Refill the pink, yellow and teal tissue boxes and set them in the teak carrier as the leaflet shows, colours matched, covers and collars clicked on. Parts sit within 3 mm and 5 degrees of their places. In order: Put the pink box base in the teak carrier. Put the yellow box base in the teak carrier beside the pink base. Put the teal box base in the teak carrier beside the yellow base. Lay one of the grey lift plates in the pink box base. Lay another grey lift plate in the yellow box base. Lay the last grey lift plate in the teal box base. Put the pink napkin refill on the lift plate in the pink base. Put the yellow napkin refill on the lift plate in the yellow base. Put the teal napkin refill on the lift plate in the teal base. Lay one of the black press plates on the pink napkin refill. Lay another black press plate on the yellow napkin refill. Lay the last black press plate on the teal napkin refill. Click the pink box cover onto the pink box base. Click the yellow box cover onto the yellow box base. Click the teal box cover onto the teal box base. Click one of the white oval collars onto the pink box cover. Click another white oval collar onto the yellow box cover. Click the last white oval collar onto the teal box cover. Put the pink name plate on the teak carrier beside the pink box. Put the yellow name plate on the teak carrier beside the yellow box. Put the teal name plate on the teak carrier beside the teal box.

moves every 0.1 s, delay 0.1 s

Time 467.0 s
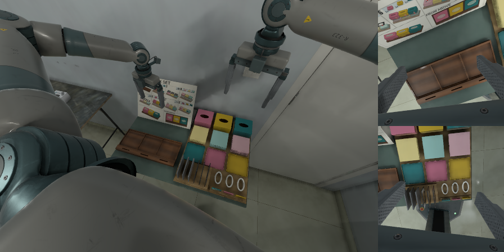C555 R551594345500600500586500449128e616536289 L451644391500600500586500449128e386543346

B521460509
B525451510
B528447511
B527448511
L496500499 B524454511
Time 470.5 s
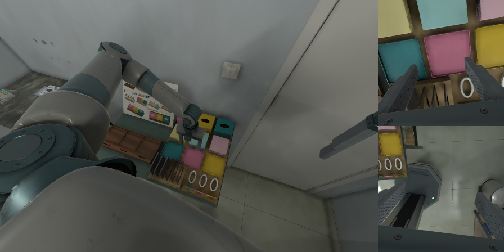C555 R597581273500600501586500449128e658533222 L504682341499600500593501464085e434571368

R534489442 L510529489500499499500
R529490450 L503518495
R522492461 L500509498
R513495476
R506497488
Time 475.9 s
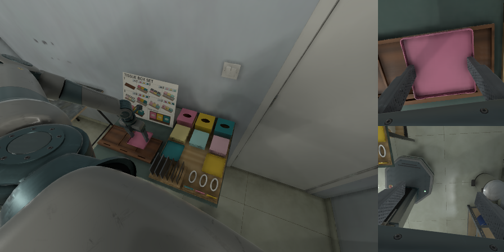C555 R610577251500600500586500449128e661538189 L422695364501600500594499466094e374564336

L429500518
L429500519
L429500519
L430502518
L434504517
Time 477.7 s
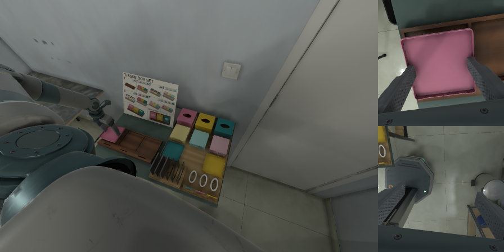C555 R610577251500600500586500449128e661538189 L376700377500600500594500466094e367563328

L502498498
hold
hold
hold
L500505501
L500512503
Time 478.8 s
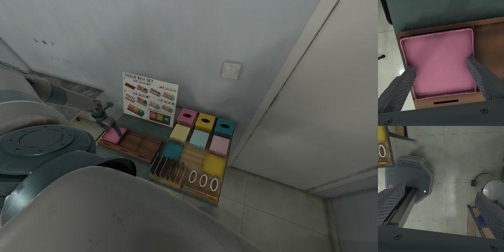C555 R610577251500600500586500449128e661538189 L376706378500600500594500466094e370567332

L500505499
hold
hold
hold
L500499499500500500490
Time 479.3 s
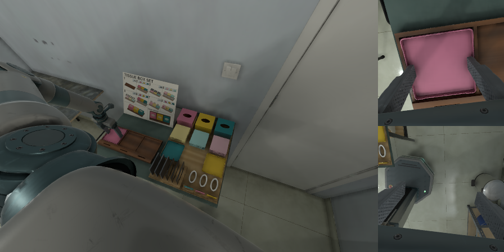C555 R610577251500600500586500449128e661538189 L376708378500600500594500466094e372568333

hold
hold
hold
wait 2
L501489498
L503479498
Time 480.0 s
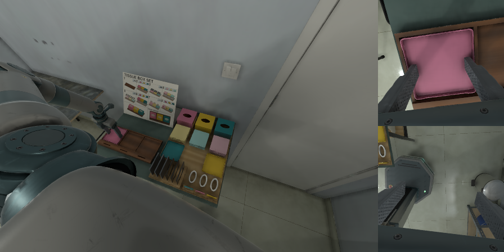C555 R610577251500600500586500449128e661538189 L376708378500600500594500466084e372568333

L510467495
L521462492
L538466486
L552474482
L562485479
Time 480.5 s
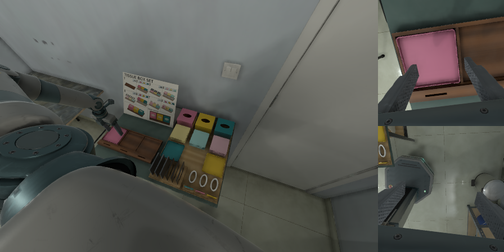C555 R610577251500600500586500449128e661538189 L384696375500600500594500466084e366562327

L566492479
L568497478
L568499477e514507518
L568499476e518507522
L569499477
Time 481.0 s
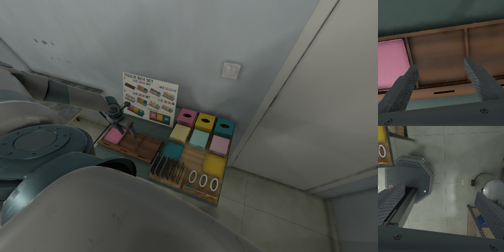C555 R610577251500600500586500449128e661538189 L410694367500600500594500466084e368562329

L569498477
L568499477
L568499476
L568499476
L568499477
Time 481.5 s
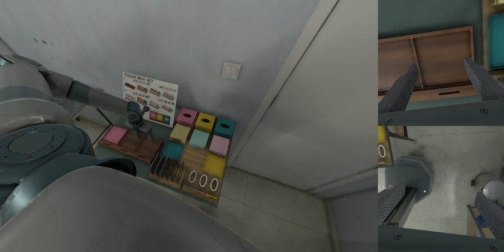C555 R610577251500600500586500449128e661538189 L435694359500600500594500467084e377566340

L568499476e546520532
L568499477
L568499477
L568499477
L568499476e559522526
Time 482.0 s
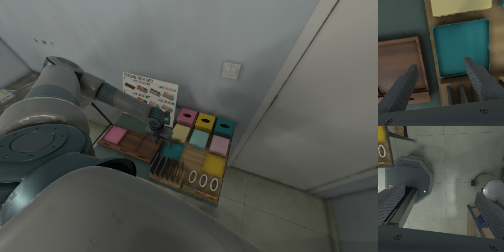C555 R610577251500600500586500449128e660538189 L465694349500600500594500467084e395575352

L568499477
L568499477
L568499477
L568499477e568521513
L567500476e569519510
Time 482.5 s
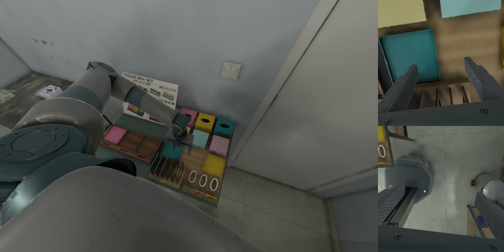C555 R610577251500600500586500449128e660538189 L493693341500600500594500467084e419584361

L567499477e570517507
L567499477e570516503
L567500477
L567501478
L563504478
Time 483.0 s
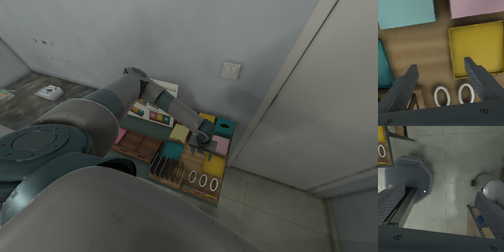C555 R610577251500600500586500449128e660538189 L518694333500600500594500467084e447591364

L550508483
L534510488e537511491
L517509493
hold
hold
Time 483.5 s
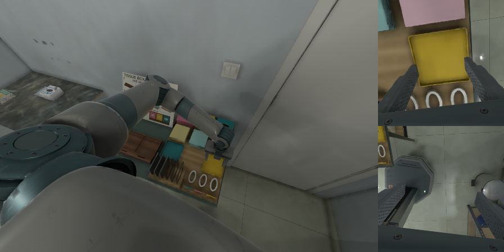C555 R610577251500600500586500449128e660538189 L537697326500600500594501466084e466597360

hold
hold
hold
hold
hold
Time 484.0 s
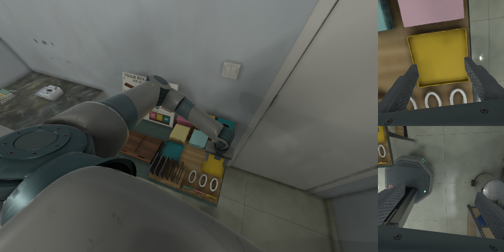C555 R610577251500600500586500449128e660538189 L538697326500600500594500466084e467597360

L497500500
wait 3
L499499500
hold
hold
L499508500
L499516500
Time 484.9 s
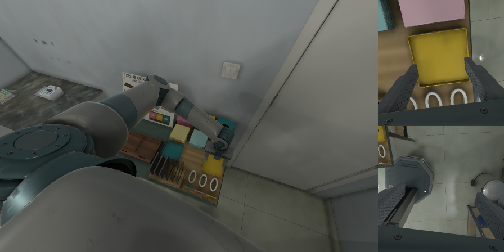C555 R610577251500600500586500449128e660538189 L537697326500600500594500466084e466597360

L498522499
L499522500
L499519500
L499516500
L499511500
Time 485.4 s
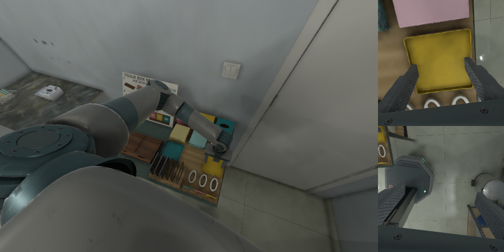C555 R610577251500600500586500449128e660538189 L537705326500600500594500466084e467602358

L498508499
hold
L499502499500500500512
L499500500
hold
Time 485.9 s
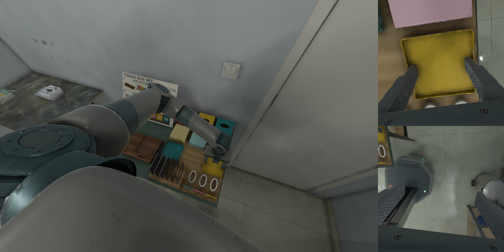C555 R610577251500600500586500449128e660538189 L537709326500600500594500466094e467604357

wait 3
L498490500500500500506
L495481501e496488507
L484471505e485479513
L470468510e471475516
L453474516e454475516
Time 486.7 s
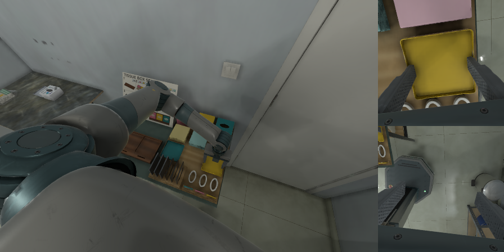C555 R610577251500600500586500449128e660538189 L536704327500600500594500466094e465601358

L441482520e443479512
L434491523e436481508
L432496524e434482504
L432499524e434482500
L432499524500500500500e435480497
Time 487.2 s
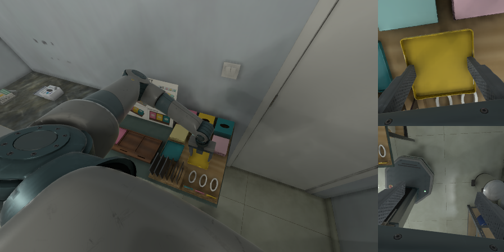C555 R610577251500600500586500449128e660538189 L514697335500600500594500466094e443592363

L432499522
L432499522
L431499522
L431500522e441478484
L431500521e444477482
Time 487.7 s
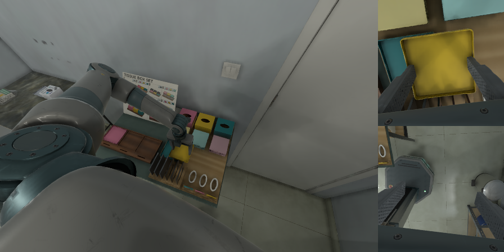C555 R610577251500600500586500449128e660538189 L490697343500600500594500466094e416584360

L431499520e447476480
L431499520
L431499519
L430499519
L430499518
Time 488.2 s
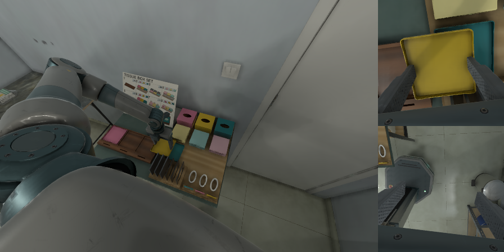C555 R610577251500600500586500449128e660538189 L459697353500600500594500466094e394575351

L430499518
L431499518
L431499518
L431499518
L432501517
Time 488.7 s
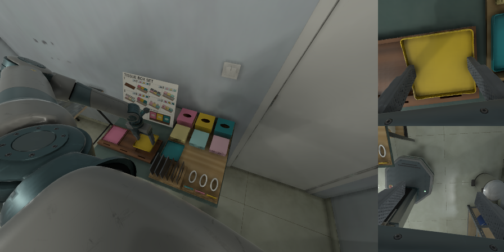C555 R610577251500600500586500449128e661538189 L431697360500600500594500466094e377568339

L435504517
L448508513
L463510509e498499498
L481508504e502501502
Le504500505
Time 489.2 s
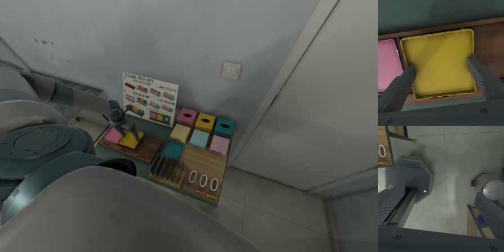C555 R610577251500600500586500449128e661538189 L409699366501600500594499466094e370564332

hold
hold
L500499499
hold
hold
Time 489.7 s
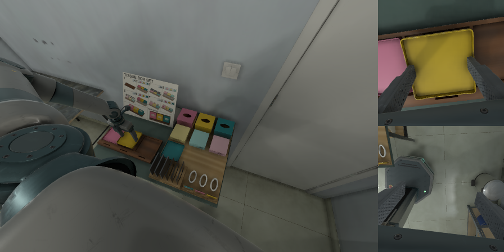C555 R610577251500600500586500449128e661538189 L406701367500600500594500466094e371564333

hold
hold
hold
L501498498
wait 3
L501505499
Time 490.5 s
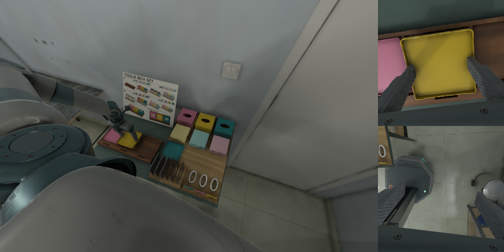C555 R610577251500600500586500449128e661538189 L406701367500600500594500466094e371564333

L501510499
L501514499
L500513499
L500511500
L500509499
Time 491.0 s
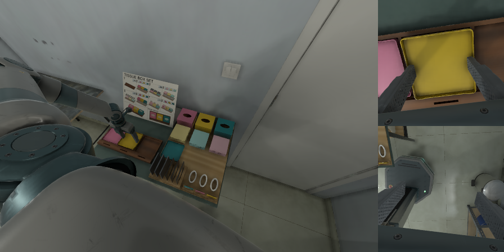C555 R610577251500600500586500449128e661538189 L406705367500600500594500467094e373566335

L500507499
L500504499
L500502499
hold
hold
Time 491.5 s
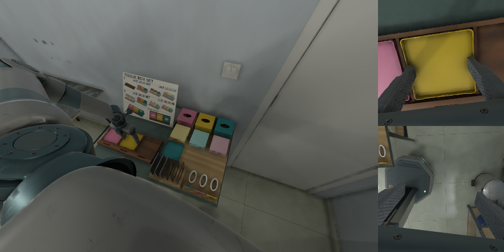C555 R610577251500600500586500449128e661538189 L406708367500600500594500466094e374568336

hold
L500499499500500500490
hold
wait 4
L501490499
L502481498
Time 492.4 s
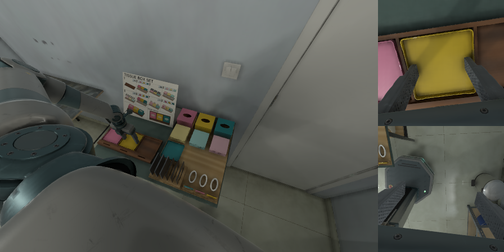C555 R610577251500600500586500449128e661538189 L406708367500600500594500466084e375568336

L509469497
L517464494
L534466490
L547473486
L558484483
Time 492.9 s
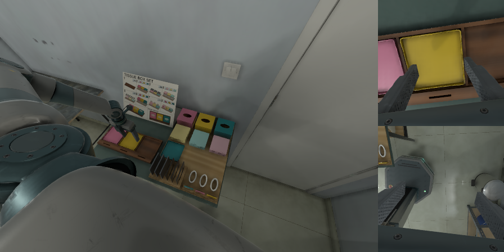C555 R610577251500600500586500449128e661538189 L409699366500600500594500467084e370563332

L563492483
L565497482
L565498481e533514530
L565499480e537516531
L565498481e540517531
